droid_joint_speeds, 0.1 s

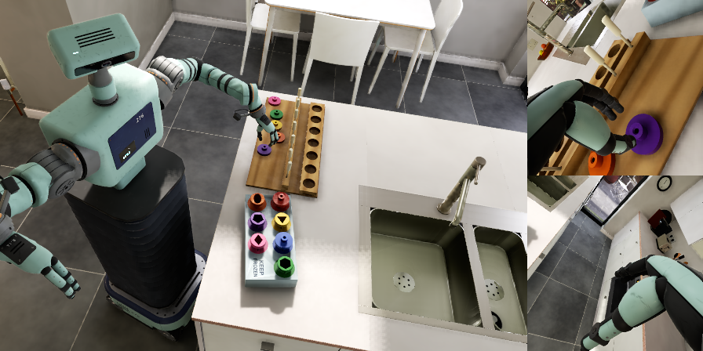R joints -18 106 70 93 148 -126 60, 312 -465 503, 0 0 -100, 100 0 0, 81, tips 13 -10 103, 18 89 104, 3 90 105. L joints -22 57 16 128 72 -76 38, 321 414 68, 0 0 -100, -100 5 0, 32, tips 13 -17 105, 20 -62 106, 5 -62 105. Torso joints 357. Base. Camera 728 -578 1160, -24 59 -77, 89 46 8

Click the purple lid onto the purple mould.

[0.00, 0.00, 0.00, 0.01, 0.00, 0.01, 0.00, 0.00, 0.000, 0.000, 0.000, 0.000, 0.000, 0.000, 0.000, 0.000, 0.000, -0.01, -0.19, -0.18, -0.16, -0.26, 0.20, -0.22, 0.60, 0.000, 0.000, 0.000, 0.000, 0.000, 0.000, 0.000, 0.000, 0.000, 0.002, 0.000, 0.000, 0.00]
